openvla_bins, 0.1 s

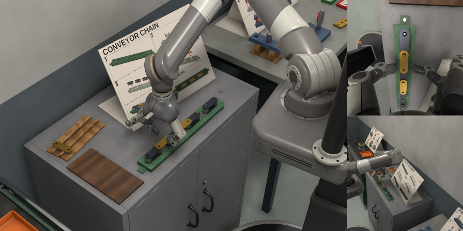R -34 68 1633, 0 74 68, -76 -44 47, 35, tips 0 -30 158, 30 121 161, 0 28 161, -30 124 158. Base. Camera 1210, 0 -74 -67

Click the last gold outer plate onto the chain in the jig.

120 124 119 128 138 138 58 128 128 128 128 128 128 128 128 128 128 128 128 128 128 128
